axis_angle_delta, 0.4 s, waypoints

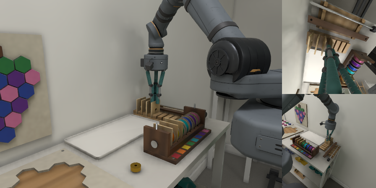R 532 -86 79, 0 0 -100, -49 -87 0, 10. Base. Camera 53 609 308, 61 -76 -23, -78 -63 0

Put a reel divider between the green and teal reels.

position: -2.0 1.4 4.3; rotation: 0.00 -0.02 1.00 9.1; gripper: 0.6
